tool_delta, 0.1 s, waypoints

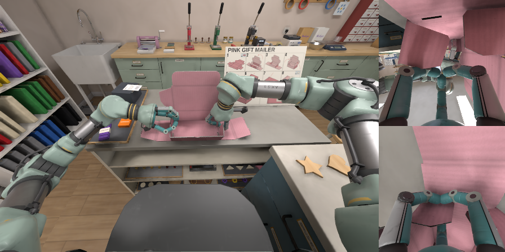R 135 430 439, -1 96 26, -49 23 -84, 1, tips 0 -9 130, 5 0 130, -10 5 132. L -45 344 373, 95 31 6, -17 37 91, 6, tips 0 11 133, 9 -7 133, -9 -6 133. Base. Head 0 45. Camera 1293, 0 71 71, 100 0 0

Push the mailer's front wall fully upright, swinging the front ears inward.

R502502507500500500499t500511492i485494487m519490484 L496522505499501500501t500500500i502503500m500500500 B500499500 E499499
